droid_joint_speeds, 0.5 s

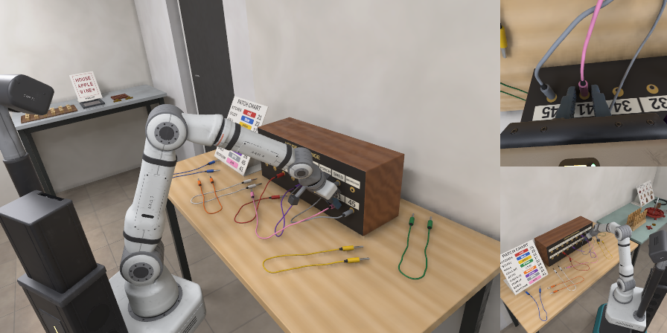R joints 50 16 106 26 28 -41, 483 -429 87, 50 -27 -82, 49 87 1, 24. Torso joints 290. Base. Camera -424 -698 682, 77 48 -43, 48 -87 -11

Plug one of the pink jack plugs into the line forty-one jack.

[0.05, -0.21, 0.04, -0.07, 0.17, 0.07, 0.78, 0.000, 0.000, 0.000, 0.000]
